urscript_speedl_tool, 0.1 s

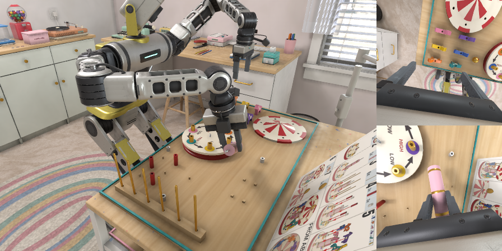R 127 411 596, 27 96 0, 92 -26 -29, 31. L 231 342 1063, 0 100 0, -56 0 -83, 110. Base. Camera 527, 0 50 87, 100 0 0

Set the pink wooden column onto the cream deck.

speedl(in_tool([0.101, -0.048, -0.042, -0.06, -0.56, -0.47]), a=5) # right
rq_move(202) # right
speedl(in_tool([0.000, 0.000, 0.000, 0.00, 0.00, 0.00]), a=5) # left
rq_move(0) # left
set_base([0.000, 0.000, 0.00])
